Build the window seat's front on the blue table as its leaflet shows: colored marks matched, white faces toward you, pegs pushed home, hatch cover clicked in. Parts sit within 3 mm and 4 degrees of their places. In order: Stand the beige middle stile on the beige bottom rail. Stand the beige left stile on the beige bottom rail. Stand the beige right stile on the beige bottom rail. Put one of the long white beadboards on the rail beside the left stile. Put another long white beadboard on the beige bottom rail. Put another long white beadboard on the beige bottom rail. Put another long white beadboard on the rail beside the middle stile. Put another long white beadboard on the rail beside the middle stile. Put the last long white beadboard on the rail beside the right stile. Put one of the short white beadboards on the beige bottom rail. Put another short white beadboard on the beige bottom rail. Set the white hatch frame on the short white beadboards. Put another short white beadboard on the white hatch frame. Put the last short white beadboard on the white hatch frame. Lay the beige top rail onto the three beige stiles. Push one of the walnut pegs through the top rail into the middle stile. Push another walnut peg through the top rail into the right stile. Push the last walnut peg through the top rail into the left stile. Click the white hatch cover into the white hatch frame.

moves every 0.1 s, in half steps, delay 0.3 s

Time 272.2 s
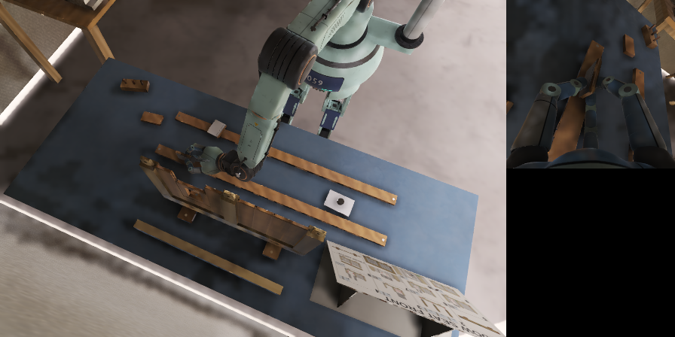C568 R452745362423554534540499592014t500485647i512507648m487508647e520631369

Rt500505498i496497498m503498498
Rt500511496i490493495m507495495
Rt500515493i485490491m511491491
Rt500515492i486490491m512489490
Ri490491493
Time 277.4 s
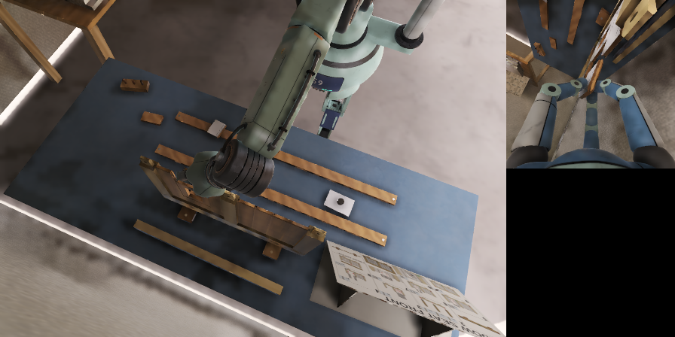C568 R469667315456585528457507410005t500486647i506506645m494506645e536596373

R500502498
R500504498
R500508500
R500508500
R500508500
R500510500
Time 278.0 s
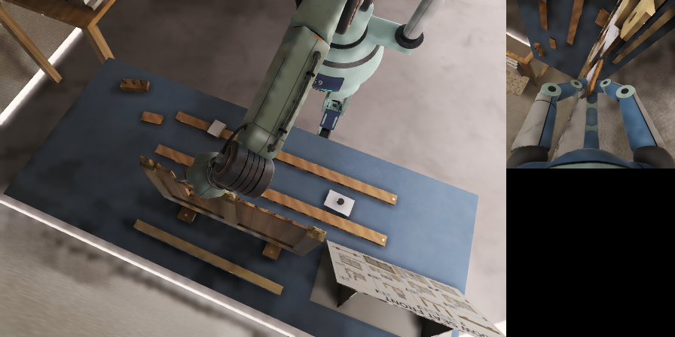C568 R470668314456585528457507410005t500486647i506506645m494506645e536596373

R500510500
R500510500
R500510500
R500508500
hold
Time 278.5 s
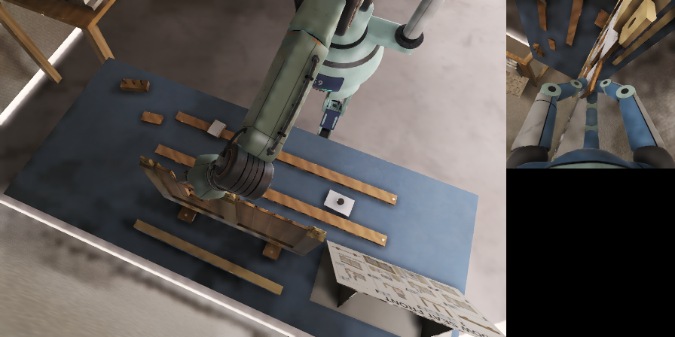C568 R469670314455585528457507410005t500486647i506506645m494506645e536597373

hold
hold
R502518500
R502536500
R500544500500498500500
R500542500
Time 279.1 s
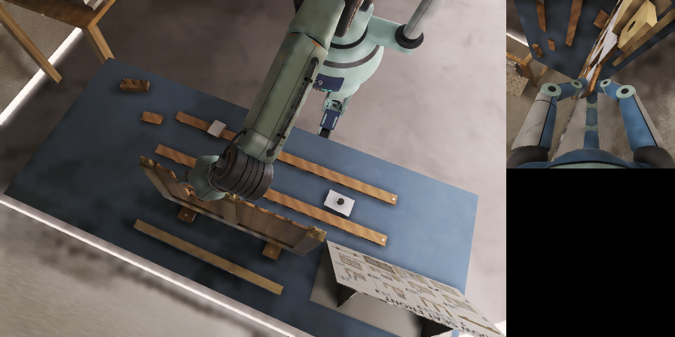C568 R469671315455585528457507410005t500486647i506506645m494506645e535598373

R500532502
R500522500
R500512500
hold
hold
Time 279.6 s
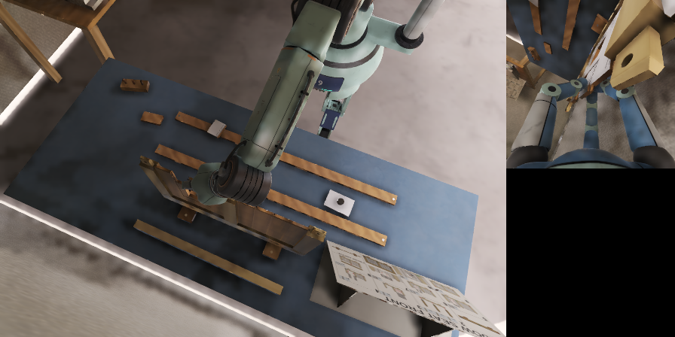C568 R470682315455585528458507410005t500486647i506506645m494506645e535600371

Ri489491492
Rt500510495i494494495m507493495
Rt500502498i502499499m498499499
Rt500497500i509502502m491502502
Rt500496500i510503502m490503502
Ri510503503m490503502
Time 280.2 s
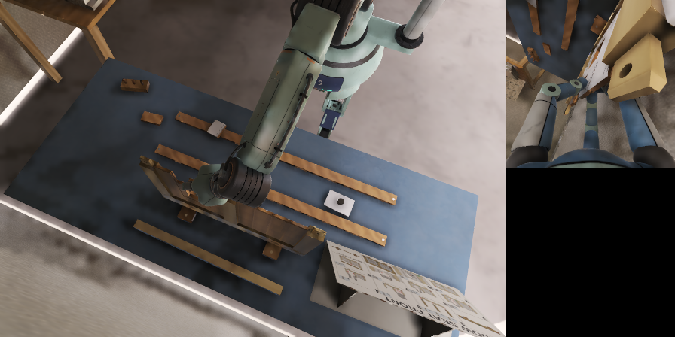C568 R470683315455585527458507410005t500486647i506506644m494506645e535601371

Ri505502501m495502501
Ri501500500m499500500
hold
hold
R508486497i499500500
R515472491
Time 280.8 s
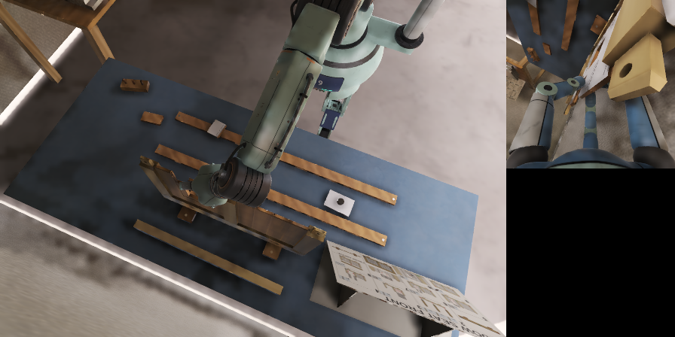C568 R470683315455585527458507410021t500482647i517509647m484509647e535601371

R519462488
R521460486
R517466490
R513476493
R506488497
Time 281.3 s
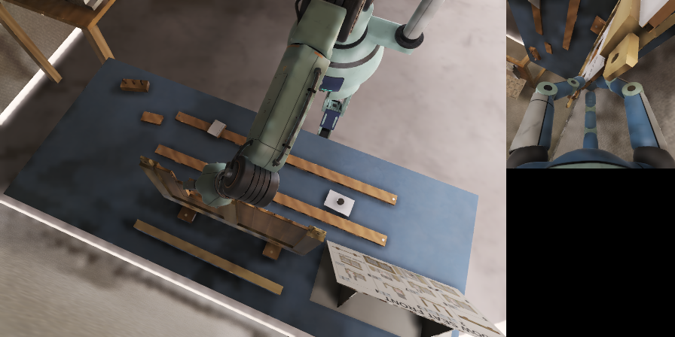C568 R473677313455585527458507410020t500482647i516509646m484509647e536599371

hold
hold
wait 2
R500478500t500488500i510506500m490506500
R500452500t500476500i521512500m479512500
R500424500t500476500i522513500m478513500
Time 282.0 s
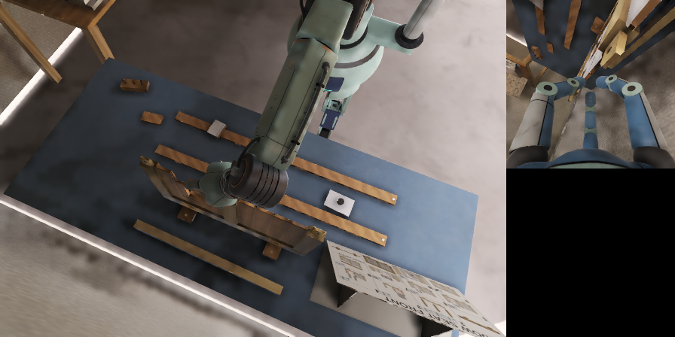C568 R475672311455585527458507410020t500482647i516509646m484509647e538598371

R500410504502500498500i516509500
R497426528505494488500
R493460554508490481500t500498500
R489518573506488477500
R490570581503490472500
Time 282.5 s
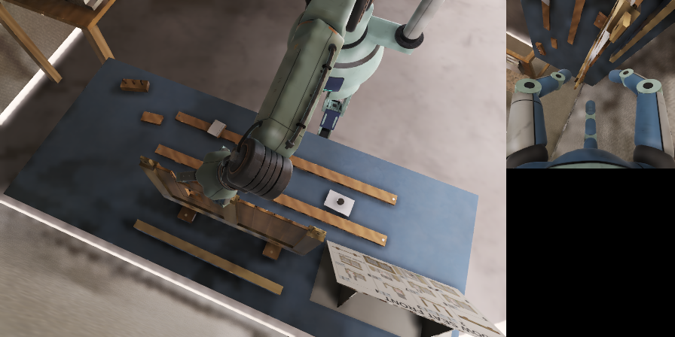C568 R475657312456585528458508410068t500457647i536521647m464521647e539594373

R490592581499494474500
R490594579496496476500
R490596581492498477500
R490596583490502479500
R490596583490506481500
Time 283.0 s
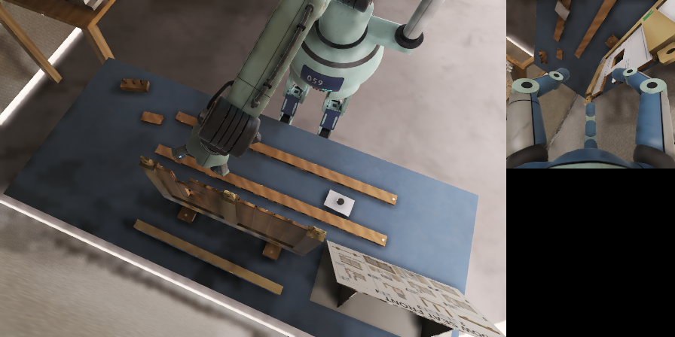C568 R473666331473592527470519407073t500456647i539522647m461522647e535583384

R490598583488508483500
R490598583487510487500
R490596583487512489500
R492594582487514491500
R492596582487516493500
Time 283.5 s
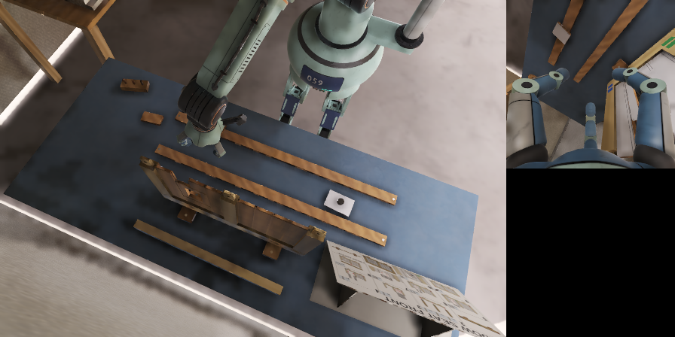C568 R471693353492598519471516406073t500456647i539522647m461522647e526581392

R490596583488518497500
R490592579490516499500
R495586566494514501500
R497576550496512502500
R499558528
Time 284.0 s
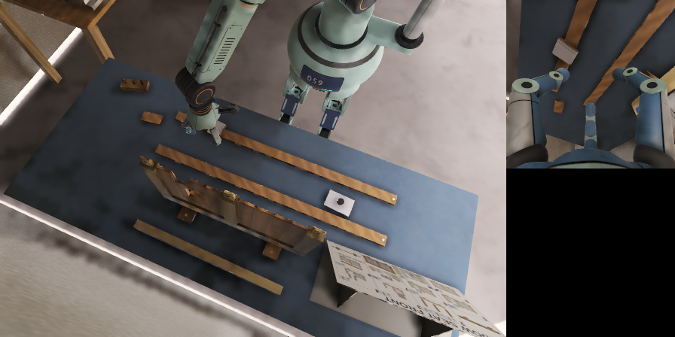C568 R469719376502600508458508409073t500456647i539522647m461522647e512588399

R499538510
R500520500500500502500
hold
hold
hold
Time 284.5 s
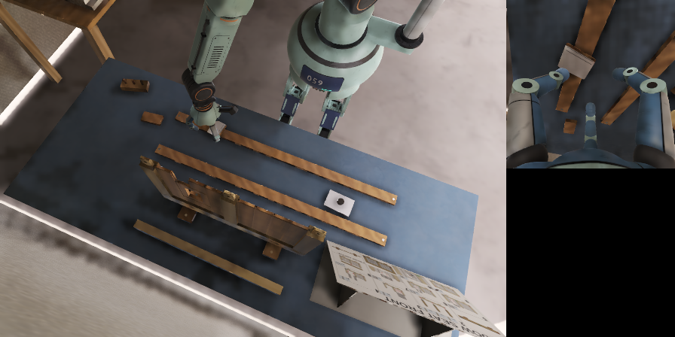C568 R468738387502600504451504413073t500456647i539522647m461522647e503598401

Rt500479500i488493501m512493501
Rt500481500i491495503m509495503
Rt500483500i491495503m509495503
Rt500489500i489494501m511494501
Rt500491500i487492499m513492499
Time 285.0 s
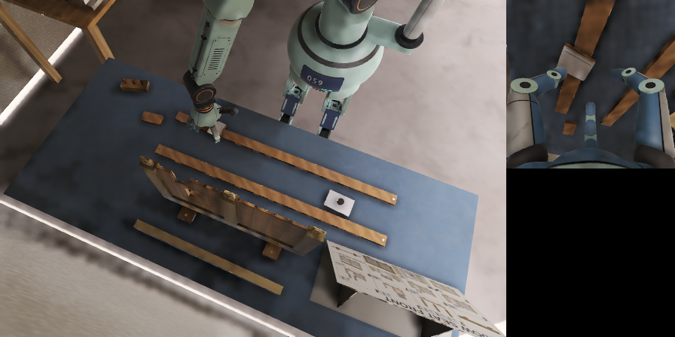C568 R468739387501600504451504413073t500446648i534520647m465520647e503598401

Rt500491500i486492498m514492498
Rt500492499i488493497m512493497
hold
hold
hold
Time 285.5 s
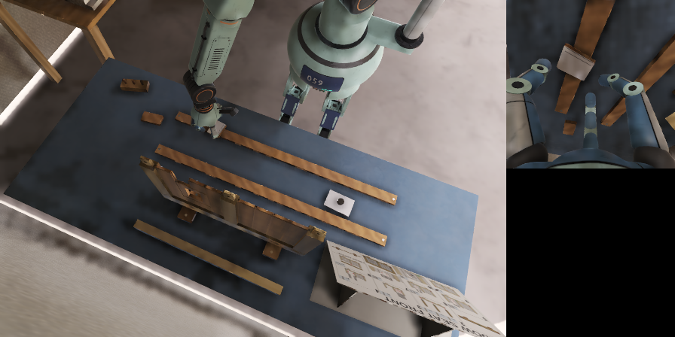C568 R468739387501600504451504413060t500427647i518510648m482510648e503598401

hold
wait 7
R502516500t500499500
R504532502
R504542502t500499500
R504544502498500500500
